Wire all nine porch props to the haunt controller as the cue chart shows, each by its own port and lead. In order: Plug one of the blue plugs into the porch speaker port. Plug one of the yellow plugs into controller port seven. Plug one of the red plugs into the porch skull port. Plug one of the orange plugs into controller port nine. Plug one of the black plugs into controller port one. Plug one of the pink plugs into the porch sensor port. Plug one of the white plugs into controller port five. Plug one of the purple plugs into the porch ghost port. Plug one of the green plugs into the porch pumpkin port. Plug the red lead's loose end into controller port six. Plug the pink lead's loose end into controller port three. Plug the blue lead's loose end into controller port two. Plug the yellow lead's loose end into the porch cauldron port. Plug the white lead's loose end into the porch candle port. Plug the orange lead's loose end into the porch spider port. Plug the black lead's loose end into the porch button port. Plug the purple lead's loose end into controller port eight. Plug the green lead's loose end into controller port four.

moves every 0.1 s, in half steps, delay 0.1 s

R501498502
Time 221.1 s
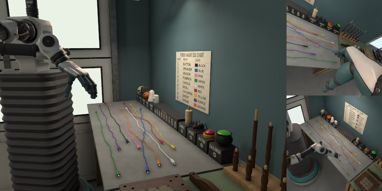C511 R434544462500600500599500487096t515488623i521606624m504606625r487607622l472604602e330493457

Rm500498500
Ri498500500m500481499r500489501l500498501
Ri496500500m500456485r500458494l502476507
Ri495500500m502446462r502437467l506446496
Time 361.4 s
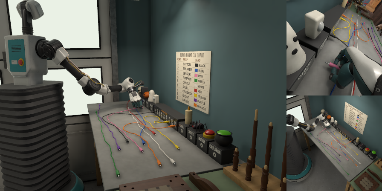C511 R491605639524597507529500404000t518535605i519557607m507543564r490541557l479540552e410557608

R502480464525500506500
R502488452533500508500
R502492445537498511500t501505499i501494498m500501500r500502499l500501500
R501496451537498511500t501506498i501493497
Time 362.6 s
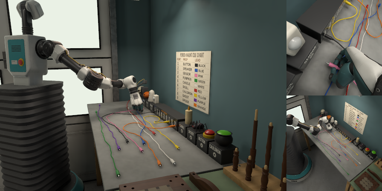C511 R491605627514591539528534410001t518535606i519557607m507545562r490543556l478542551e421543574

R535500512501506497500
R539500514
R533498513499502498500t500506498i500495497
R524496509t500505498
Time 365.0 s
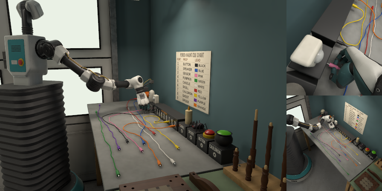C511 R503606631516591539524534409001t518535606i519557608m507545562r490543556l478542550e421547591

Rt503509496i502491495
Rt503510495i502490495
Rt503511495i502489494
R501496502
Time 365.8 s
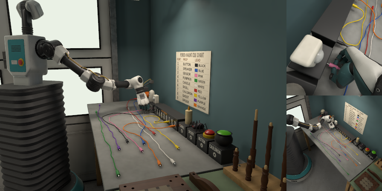C511 R503606631517591539525534409000t518535606i519556607m507545562r490543556l478542550e420547590

R500496500t501506497i501495497
R503496501t501505498i500496498
R505496501i500495497
Rt502507497i501493496
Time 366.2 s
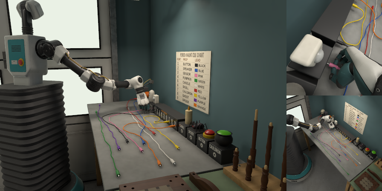C511 R503606631517591539525534409001t518535606i519557607m507545562r490543556l478542550e420547590

R504494502t502508497
Rt503509496i502491495
Rt503510496i502490495
Rt503511495i502489494
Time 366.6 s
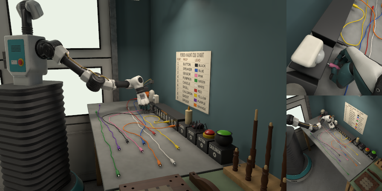C511 R504606631516591539524534409000t517536606i519557607m507545562r490543556l478542550e421547591

hold
R496494500
R484494496
R472488491
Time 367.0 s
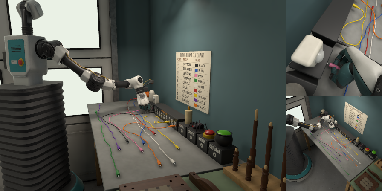C511 R503606631517591539525534409000t518536606i519556607m507545562r490543556l478542550e420547591

R460478487t502507497i502493496
R452470487497498499500t501504498i501496498
R444468489495492499500t501505498i501495497
R437476491491486496500t501507497i500493496
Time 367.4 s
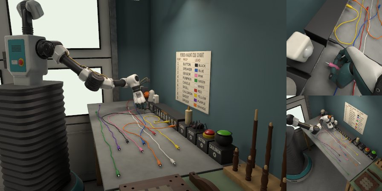C511 R496602629517591538525533409001t519535606i519557608m507545562r490543556l478542550e421545580

R429486494487480494500t501508497i501492496
R422496495483474494500t501509496i501491495
R421498496481472492500t501510495i502490495
R421498496481472492500t501511494i502489494
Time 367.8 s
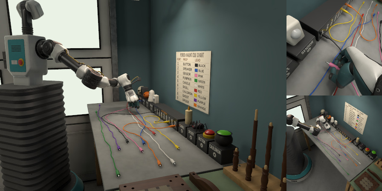C511 R482601627516594532540523411000t519535606i519556607m507545562r490543556l478542550e421540568

R421498496480472491500t501508496i502493496
R422498495480472491500t501506497i501494497
R422498498480474491500t501505498i501495497
R430502500481476492500t500505498
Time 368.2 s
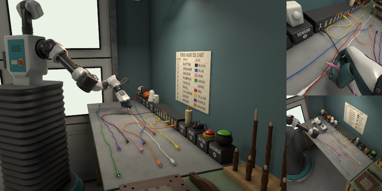C511 R469601626517596524555511417000t519535606i519556608m507545562r490543556l478542550e415543562

R445510502485480495500t500506497i501494497
R468520505491486496500t500508496i501493496
R492528510t500506497i501494497
R505532513t500505498i501495497
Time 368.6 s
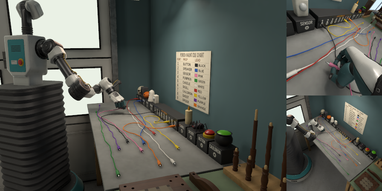C511 R458603626518597516566500425001t519535606i519556608m507545562r490543556l478542550e403555562

R510530513
R510526513
R511518510
R507508508
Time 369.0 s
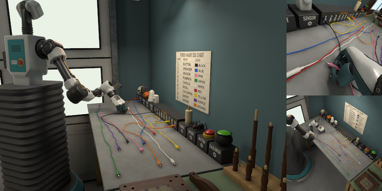C511 R460610628518597516566500425001t519535606i519557608m507545562r490543556l478542550e398561567

R502502503
hold
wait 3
R499498503
hold
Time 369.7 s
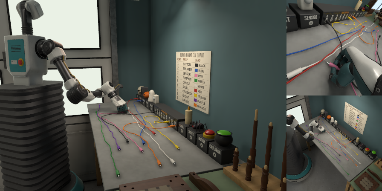C511 R461610629518597516566500425001t519535606i519557607m507545562r490543556l478542550e397562569

hold
hold
Rt500503499i500497499
Rt500500501i500499500
Rt500498500i500502500
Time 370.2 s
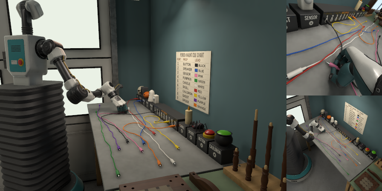C511 R461610629518597516566500425001t519535606i518557608m507545562r490543556l478542550e397562569

Rt500495501i499504500
R500500500t500494500i499506499m500499503r500499502l500499501
Rt499494501i499506500m500499506r500496504l500499503
Rt499495500r500499505l501498506
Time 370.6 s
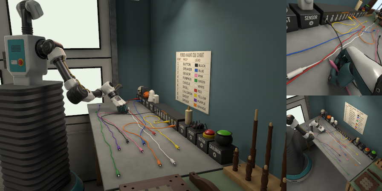C511 R461611629518597516566500425008t519530606i518562607m507544564r490542557l478541551e397562569

Ri500501500m500500506r500499503l501499504
Rt499499500m500500507r500500507l501499506
R498502501t500504499i501496499m500500504r500499504l501499503
Rt500509498i501492497m500500499r500501500l501500500
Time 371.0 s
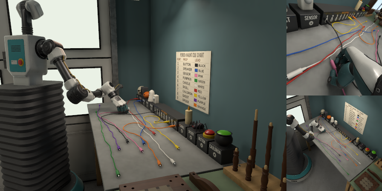C511 R461611629518597516566500425012t518527606i518564607m507544571r490540562l478540557e397562569

Rt501512496i502490495m500500497r500500497l501500497
Rt500508498i501494498m500500497r500500497
Rt500501501i500500501m500500497r500500497l500500498
R498498501t499497502i499502502m500500497r500500497l500500498
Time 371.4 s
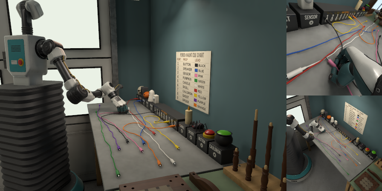C511 R461611629518597516566500425001t518535604i519558605m507544570r490540562l479539556e397562569

Rt499496502m500500497l500501498
Rt500497501m500500499r500501499l500501499
R499498503500504500500t500500501i500501500m500500501r500501501l500500501
R499496503500510500500t500501500r500500501
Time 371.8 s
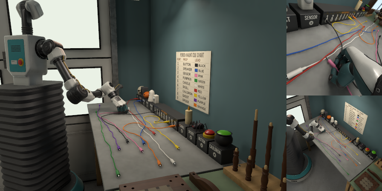C511 R461611629518597516566500425004t518533605i518559606m507544567r491541559l479540554e397562569

R500496504500520500500t500498500i500502500
R502496503500530500500t500496501i500503500
R503496505500536500500t500496500i500503500m500500501r500500501
R503496505499538498500t500498500i499503500m500500502l500500501
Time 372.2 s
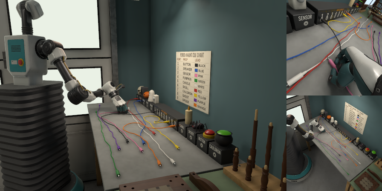C511 R462611629520597514554500416007t518531605i518562606m507544568r491541560l479540555e397564573

R502496503499538498500t500499500r500500501
R500496504500534500500t500499501i500501501m500500503r500500502l500500502
R501498502500524500500i500501501m500500503l501499502
R501502502500514500500t500499501i500501501m500500503r499500502l501499502
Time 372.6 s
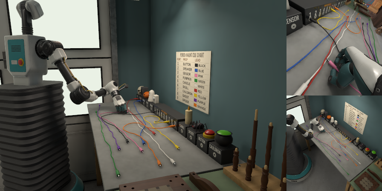C511 R463611630523597508533500406010t518529606i518565607m507544571r491541562l478539557e397566583

Rr499500502l500500502
Rt500499501r500500502
R497502499498500501500t500498501
Ri499501500
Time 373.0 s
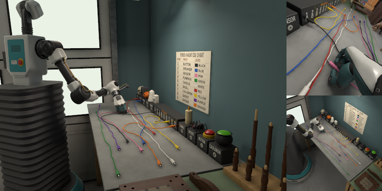C511 R463611630524597507529500404010t518529606i518565607m507544573r490541565l478539559e397567585

hold
R498502501500500500500t500504501i500496501m499500501r500500501
Rl500500501
Ri501495501m500500501
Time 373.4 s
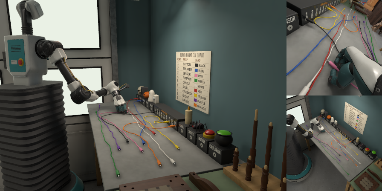C511 R463610630524597507529500404009t518530606i518564608m506544574r490541565l478539559e397567586

Rt500503500i501495500
Ri501495500
Rt500499500i500495500
Rt500500499i500499499
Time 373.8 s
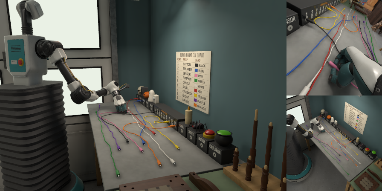C511 R463610630524597507529500404003t518533606i519558608m506544574r490541566l478539560e397567586

Rt501505498i501495497m500500497r500500498l501500498
Rt501510496i502492495r500500497
Rt501510496m500500497l501500497
R497494499t501511496i501490496m500500497r500500497
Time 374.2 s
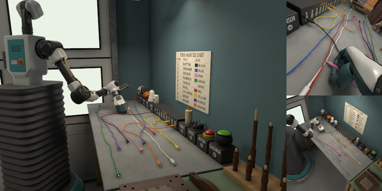C511 R463611630524597507529500404001t518534605i520556606m506544572r490541564l479539558e397567586

R497482499t501510496m500500497r500500497l501500497
R497468499t501508497i501491496m500500497
R497462499t501505498i501495497m500500497r500500497l500500498
R502462499t501504499i501496498m500500497l500500498
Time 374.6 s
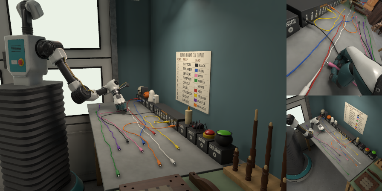C511 R463607630524597507529500404000t517535606i519556608m507544568r491540561l479539555e398566585

R504470500502500499500t501504498m500500497r499501497l500500498
Rm500500497l500501498
Rm500501498
Rm500501498r500501499l500501499
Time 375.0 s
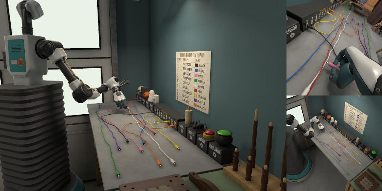C511 R464603630524597508529500404001t517535606i519556608m507544564r490541557l479540552e401564584

hold
hold
R519498496509500504500r500501499l500501499
R539498488517498506500
R563498481526498508500t501505498
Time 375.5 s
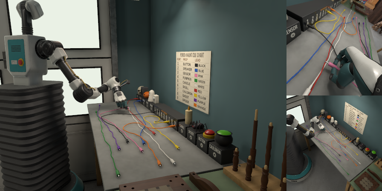C511 R466603630523597511529504404001t517535606i519556608m507545562r490542556l478541551e402563583

R571500478532500511500t501506497i501494496
R575498481535500512500t501507497i501493496
R571498483532500511500t501508496i501492496
R563500493523500507500t502510495i502491495
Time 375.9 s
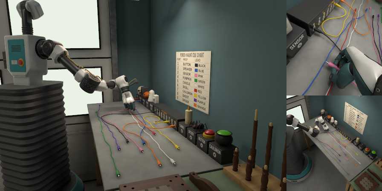C511 R480604626516594531528526408001t517535606i519556607m507545562r490543556l478542551e417546570

R557502501514500503500t502511495i502490495
R545506508
R534506510t502507497i501493496
R517504506500500500500t502505498i501494497
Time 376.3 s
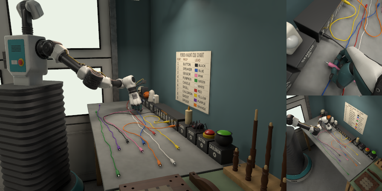C511 R489605627513591539527534410000t517535606i519556608m507545562r490543556l478542551e421541571

Rt501504498i500496497
Rt501504498i500496498
hold
hold
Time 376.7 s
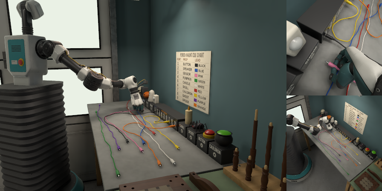C511 R492606628513591539527534410001t518535606i518557608m507545562r490543556l478542551e421543575

hold
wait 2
R496494500
hold
hold
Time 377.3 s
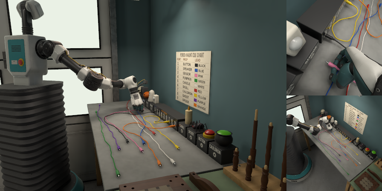C511 R492606628513591539527534410001t518535606i518557608m507545562r490543556l478542551e421543575

hold
R518498503501492497500
R536498509503484493500
R541498510502484492500
R530498508501488495500i501495497
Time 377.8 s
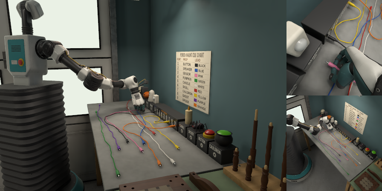C511 R495606628513591540532534412001t518535606i518557608m507545562r490543556l478542551e421544576

R522498506501494497500
R516496504
R512496504
R509496504
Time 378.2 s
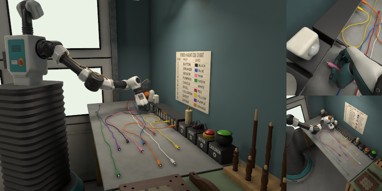C511 R500606630513590541538534414001t518535606i519556608m507545562r490543556l478542551e421545581

R509496504
R508496502
hold
hold
